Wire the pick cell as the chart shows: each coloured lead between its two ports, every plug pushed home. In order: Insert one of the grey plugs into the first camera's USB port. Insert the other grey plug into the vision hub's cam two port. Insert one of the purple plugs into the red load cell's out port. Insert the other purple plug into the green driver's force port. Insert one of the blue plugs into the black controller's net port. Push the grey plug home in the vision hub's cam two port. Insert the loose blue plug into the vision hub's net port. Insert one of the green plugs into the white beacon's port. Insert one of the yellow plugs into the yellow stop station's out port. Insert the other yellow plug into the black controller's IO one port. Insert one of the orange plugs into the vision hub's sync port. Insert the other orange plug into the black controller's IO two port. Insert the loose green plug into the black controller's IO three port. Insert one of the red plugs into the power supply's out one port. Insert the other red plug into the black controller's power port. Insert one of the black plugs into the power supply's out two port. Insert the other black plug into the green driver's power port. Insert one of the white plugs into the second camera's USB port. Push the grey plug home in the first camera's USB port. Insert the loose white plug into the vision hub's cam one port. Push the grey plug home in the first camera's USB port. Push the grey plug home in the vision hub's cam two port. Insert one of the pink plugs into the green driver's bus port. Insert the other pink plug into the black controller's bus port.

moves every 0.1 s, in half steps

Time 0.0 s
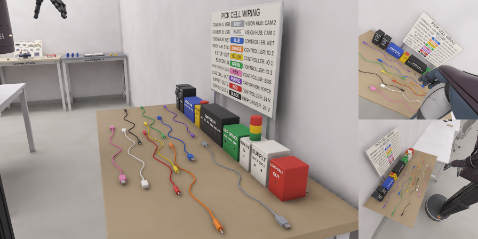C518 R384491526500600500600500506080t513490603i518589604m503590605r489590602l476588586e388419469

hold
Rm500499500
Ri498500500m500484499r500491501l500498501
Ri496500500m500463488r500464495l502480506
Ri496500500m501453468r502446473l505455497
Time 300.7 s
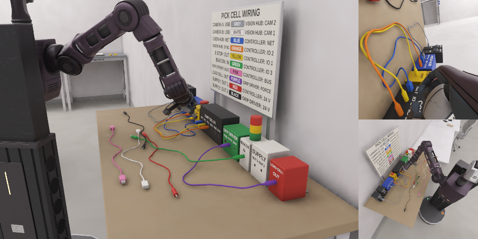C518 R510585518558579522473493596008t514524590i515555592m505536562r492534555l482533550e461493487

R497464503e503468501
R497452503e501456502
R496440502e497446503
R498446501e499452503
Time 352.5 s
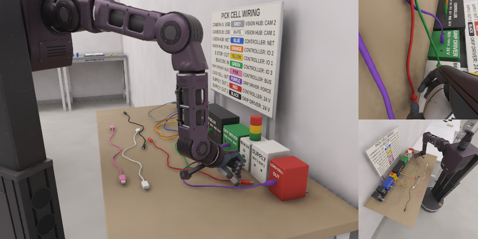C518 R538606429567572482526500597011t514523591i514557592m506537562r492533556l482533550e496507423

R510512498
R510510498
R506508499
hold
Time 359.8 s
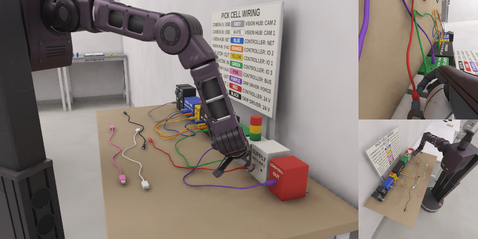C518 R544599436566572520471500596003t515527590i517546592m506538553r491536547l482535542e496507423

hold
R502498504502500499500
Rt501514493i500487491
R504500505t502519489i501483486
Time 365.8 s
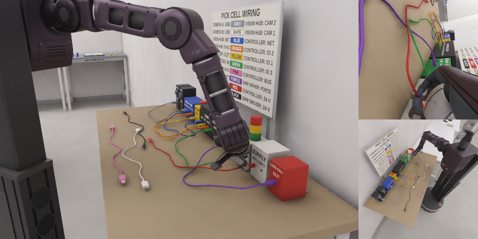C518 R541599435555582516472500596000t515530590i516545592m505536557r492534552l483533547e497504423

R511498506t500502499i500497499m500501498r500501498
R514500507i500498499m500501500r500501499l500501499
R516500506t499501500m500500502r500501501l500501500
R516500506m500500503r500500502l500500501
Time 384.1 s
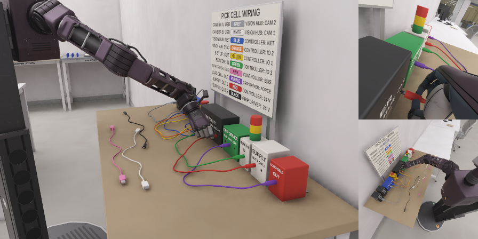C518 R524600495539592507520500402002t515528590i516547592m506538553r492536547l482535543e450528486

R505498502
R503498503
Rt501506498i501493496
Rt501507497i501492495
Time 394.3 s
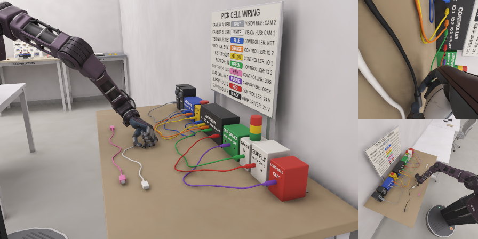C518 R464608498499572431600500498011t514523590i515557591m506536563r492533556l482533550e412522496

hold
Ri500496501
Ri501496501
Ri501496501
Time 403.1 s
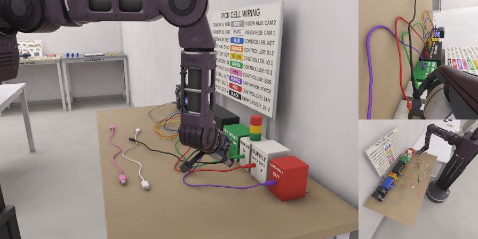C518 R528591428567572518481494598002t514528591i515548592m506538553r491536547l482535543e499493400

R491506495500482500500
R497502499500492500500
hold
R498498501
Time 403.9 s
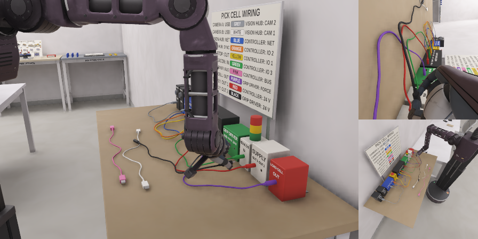C518 R528592427565572524473493596002t514528591i515548592m506538553r491536547l482535543e499495400

R539522498500496504500
R546526495498498505500
R541524495498498505500
R531516497t500506497i501493496
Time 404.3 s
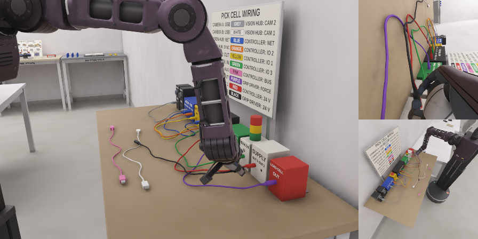C518 R536597426562574524471493596002t514528591i515548592m506538553r491536547l482535543e499501399

R514508498t500505498i501494497
R506502499500500500500
hold
hold
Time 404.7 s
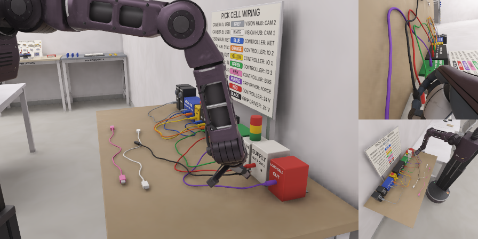C518 R539598426562575525471493595002t514528591i515548592m506538553r491536547l482535543e498503399

hold
hold
hold
hold
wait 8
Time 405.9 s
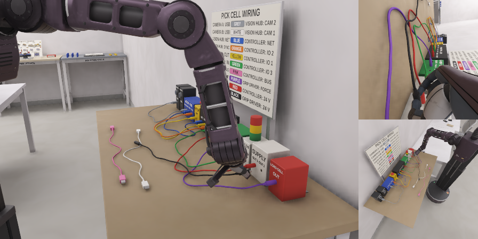C518 R539598426562575525471493595002t514528591i515548592m506538553r491536547l482535543e498503399

R506500504
R514500507498498501500
R519500509
R519500507498496501500
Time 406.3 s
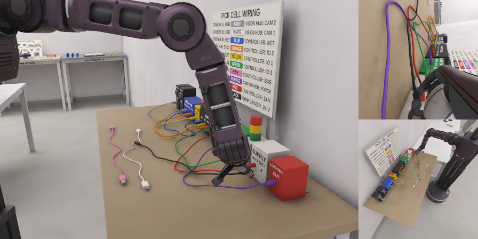C518 R542598427561575525470493595002t514528591i515548592m506538553r491536547l482535543e498504400

R519502507
R519502507500498500500
R514500507
R511498504
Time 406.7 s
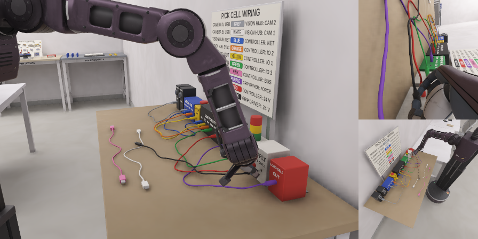C518 R545599428560576525469493595002t514528591i515548592m506538553r491536547l482535543e498506400

R506498504
R506498504
R506500504
R506498504
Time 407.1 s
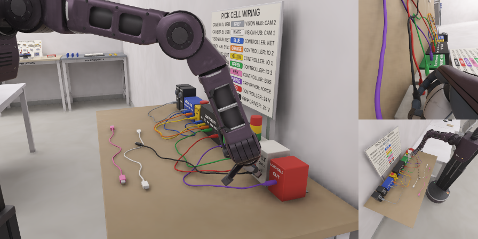C518 R546599428560576525469493595002t515528591i515548592m506538553r491536547l482535543e498507400

Ri501494496
Rt500507497i502493496
Rt500508496i502492495
Rt500509496i502491495
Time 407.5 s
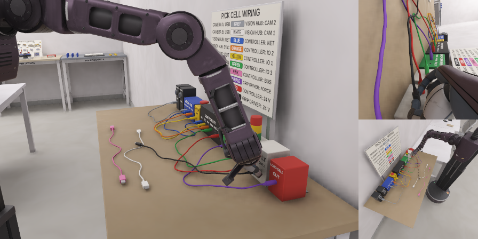C518 R547599428560575525469493595002t515528591i517548591m506538553r491536547l482535543e498508400

Rt500510495i501490494
R502500504500498500500t501516491i502485490r500500501
R504500505t501520488i502483487
R507500506500498500500t502520488i503482487
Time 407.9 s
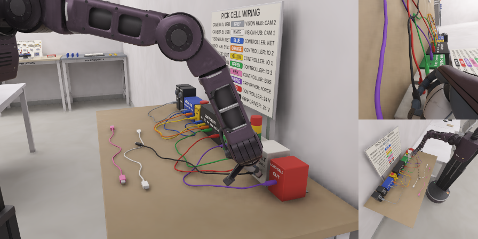C518 R547599428560576526468493594002t515528591i516548591m506538553r491536548l482535543e498508400

R510498507500498500500r500500499
R512498508500498500500
R515498509500498500500
R514500507499498498500
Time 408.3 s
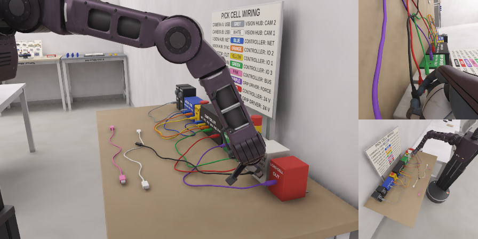C518 R548599429559576527466493594002t517528591i516548591m506538553r491536547l482535543e497509400

hold
hold
R506500504500502500500
R503500501t499516491i503486491
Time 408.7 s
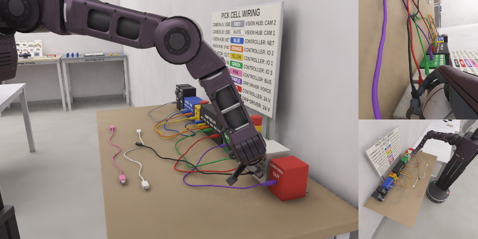C518 R548599429559576527467493594002t517528591i516548591m506538553r491536547l482535543e497510400

Rt499506498i501495498
R502498499499502498500t500499500i500501500
R503498501t500497500i500503500
Rt500496500i499503500
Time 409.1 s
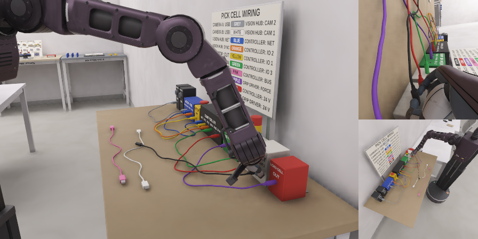C518 R548599429560575526467493594005t517526591i516549591m506538553r491536547l482535543e497509400

Ri500502500
Rt500499500i500502500
hold
R496500502501500502500i500502501
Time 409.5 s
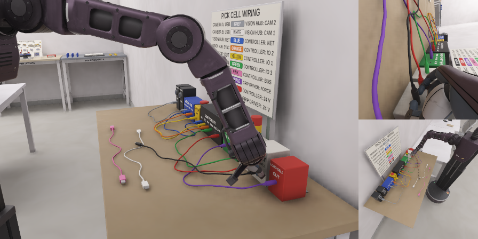C518 R548599429560575526467493594007t517524591i516550590m506538553r491536547l482535543e497509400

R492500501498502505500
R487500499496506511500
R484500498495508513500
R484500498496508515500i500502500
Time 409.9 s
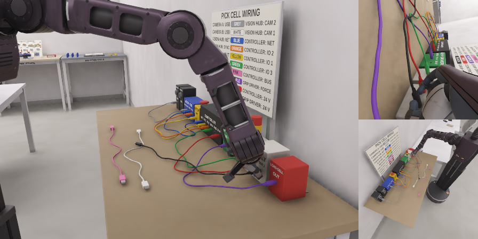C518 R546599428556580523471493596007t517525591i515551591m506538553r491536547l482535543e498507400

hold
hold
hold
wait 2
R492500501i499501501
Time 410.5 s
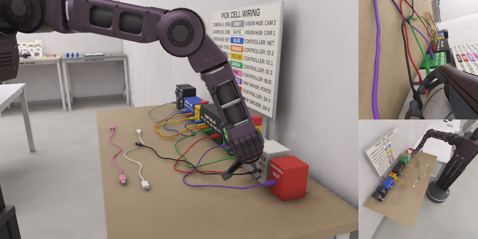C518 R546599428554582521473493596007t517525591i516552590m506538553r491536547l482535543e498506400

R485500500
R480500500
R479500498t499500500i500501500m500499503r500500501l500499502
Rm500499506r500499503l500498503
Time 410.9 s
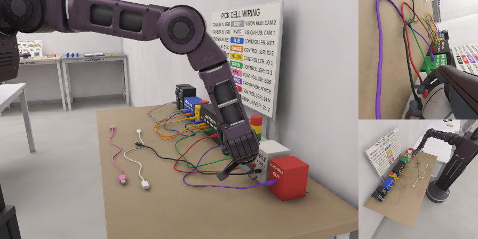C518 R543599428554582521473493596008t517524591i515553591m506537553r491536547l482535543e498505400

Rt498501500m500499506r500498506l500498505
Rm500500505l500500503
Rt498505500i500496501m500500504r500499506l501499504
hold
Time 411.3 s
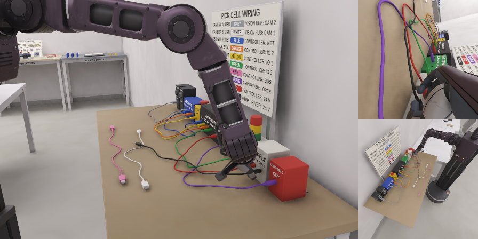C518 R542600428554582521473493596006t515526591i515553592m506536560r492534553l482533548e498504400

Ri501495500r500500502
Rt500503500l500500501
hold
Rt500500499i500497499
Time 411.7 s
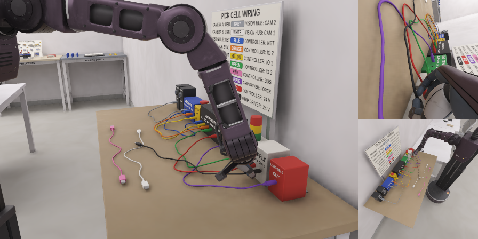C518 R542600428554582521473493596000t514530591i516548592m506536562r492533555l482532550e498504400

Rt501505496i501493496m500500498r500501498l500501498
R498496501t502510494i502488494m500500497r500500497l501500498
R499496498i502490495l501500498
R502496499t501508496i501491496m500500497r500500498l501500498
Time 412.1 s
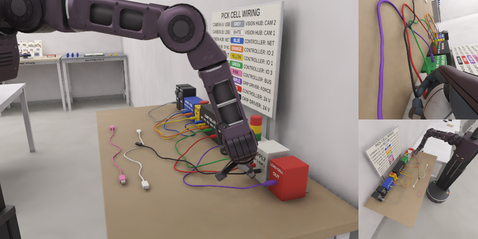C518 R542599427554582521473493596000t515530590i516546591m506536559r492534553l482533548e498504400

R504498500t501507496i501493496r500500498
R508498503t501505497i501494497m500500497r500500498l500500498
R511498504t500504498i501496498r500500498l500500498
R513498505t500503499i501497499m500500498r500500498
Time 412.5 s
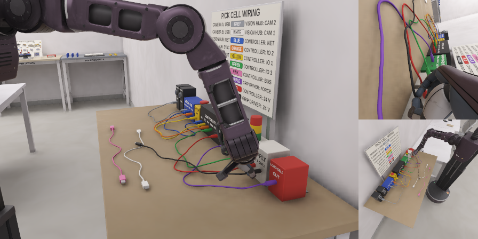C518 R543599427554582521473493596000t516530590i516546591m506536556r492533551l482533546e498505400

R513500505t499503499m500501499r500501499l500501499
R513500505i500497499m500501501l500501500
R516498506m500500502r500501501
R519496507l500500501
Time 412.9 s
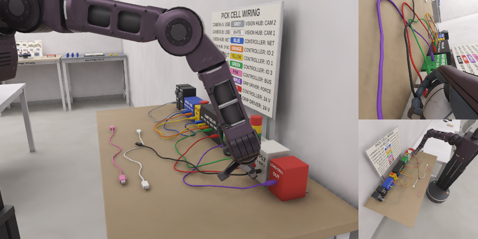C518 R544599427553582521473493596000t516529590i516546591m506537556r492534550l482534545e498506400

R521496508t499504499i500496499
Rt499505498m500500499r500501499l500500499
Rt499506498i501495498m500500498r500501498
Rt499507498i501494498l500501498
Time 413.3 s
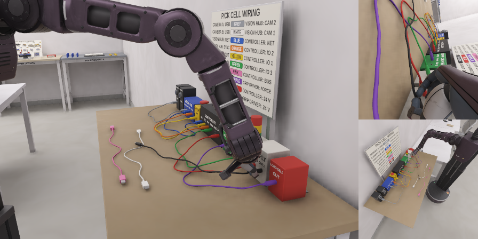C518 R545599428553582521473493596000t516529590i516546591m506537556r492535549l482534545e498506400

Rm500500498r500500498
Rt499507497i501493497m500500498r499501498l500501499
R510500502m500501498
R500498500l500500499
R497498499t499506497i501495498
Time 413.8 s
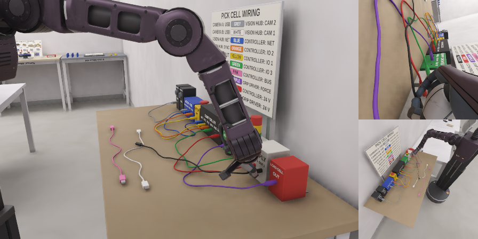C518 R545599428554582521473493596000t516530590i516546591m506538553r491536547l481535543e498506400

R497498499t499502499i500500499m500499504r500498502l501498502
Rt499497500i499506500m500500505r501497504l501497504
Rt499495501i499508501m499498507r500499504l500499504
Rt499494501i499508501m499500505r500500503l500500503
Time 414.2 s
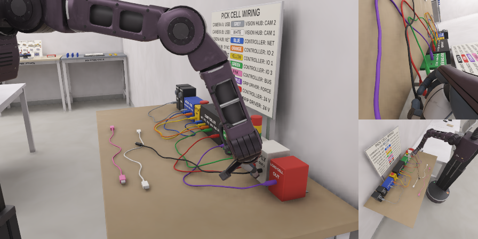C518 R545599428554582521473493596005t515527591i515552591m505536559r492534551l482533547e498505400

R496498502m500500504r500500502l500500502
Ri500502500m500500502r500500502
Rm500500501l501500501
R493492499i500499500r500500502l501500501
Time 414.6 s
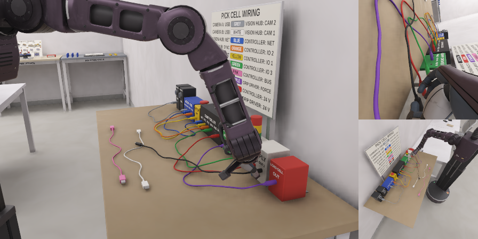C518 R544599428554582521473493596009t515524591i515555592m505536562r492534553l482533549e498505400

R486478498l501500501
R475458494t500501500l500500501
R467442491r500500501
R465442490
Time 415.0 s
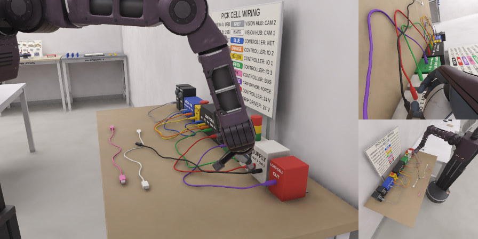C518 R540591426554581521473493596008t515525591i515554592m505536562r492534555l482533550e499496400

R470452492
R480468496
hold
hold
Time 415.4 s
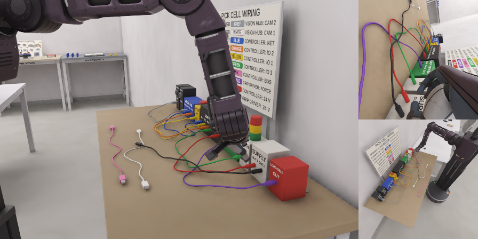C518 R537586425554582521473493596008t515525591i515554592m505536562r492534555l482533550e499488400

R498500501
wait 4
R496500502
hold
hold
hold
B502501498
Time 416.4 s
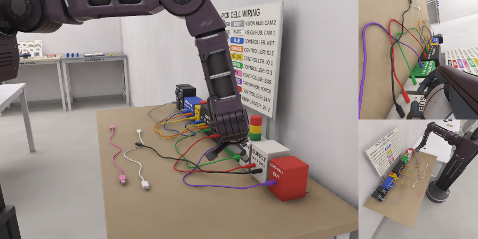C518 R537586425554582521473493596008t515525591i515554592m505536562r492534555l482533550e499488400

B509505493
B520512484
B530518476
R493496510 B540523468
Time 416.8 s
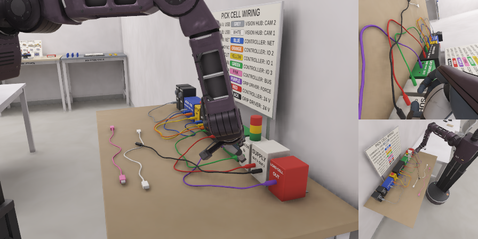C518 R534586426555582519478493597008t515525591i515554592m505536562r492534555l482533550e496488403

B548526462
B554529457
B558532454
B560533452
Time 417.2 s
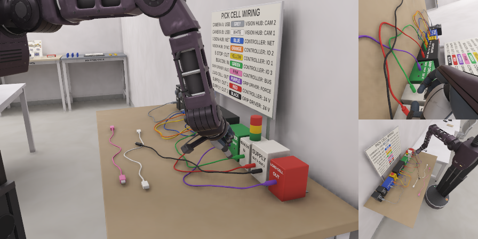C518 R528586431557582512490493599008t515525591i515554592m505536562r492534555l482533550e487488412

B561533451
B558532453
B555530456
B548527461
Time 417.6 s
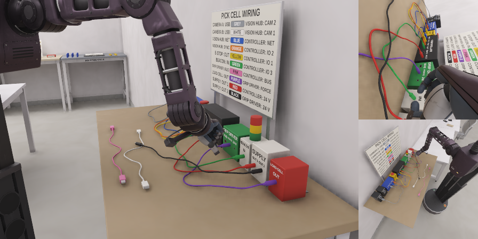C518 R522586437558582504503493600008t515525591i515554592m505536562r492534555l482533550e479488423

B541523467
B531518475
B522512482
B511506491
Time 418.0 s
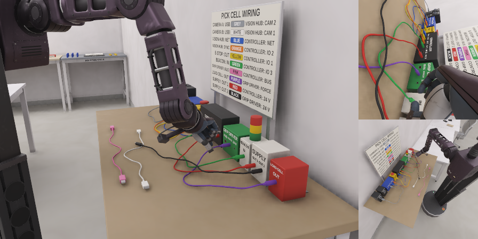C518 R519586441558582500510493599008t515525591i515554592m505536562r492534555l482533550e475488430

hold
hold
hold
hold
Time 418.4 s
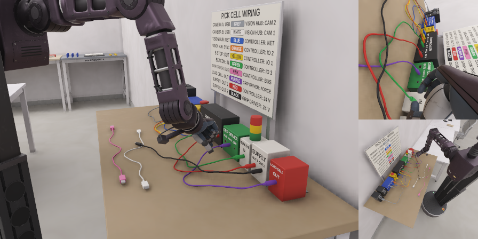C518 R519586440558582500510493599008t515525591i515554592m505536562r492534555l482533550e475488431

hold
hold
hold
hold
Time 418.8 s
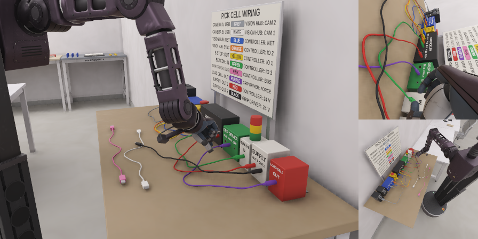C518 R519586440558582500510493599008t515525591i515554592m505536562r492534555l482533550e475488431

R481490522500504509500t500498500i500502500
R461482544500510520500
R441474568503518531500
R427472581505522540500
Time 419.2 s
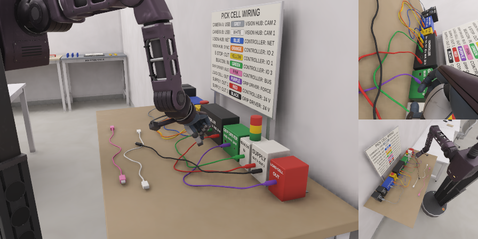C518 R511583449546589497519494598011t515523591i515556592m505536562r492534555l482533550e474481431

R420474591507526545500
R418480592510526546500
R418492592513526544500
R418502592515526544500
